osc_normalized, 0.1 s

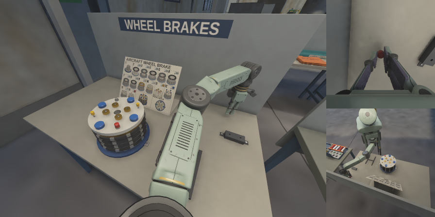R 709 -476 52, 0 0 -100, -95 31 0, 16. Base. Head -8 40. Camera 240 -12 510, 76 -10 -64, -13 -99 0

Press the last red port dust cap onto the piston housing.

[0.010, 0.138, 0.075, 0.001, 0.003, 0.018, 0.78, 0.000, 0.000, 0.000, 0.000, 0.000]
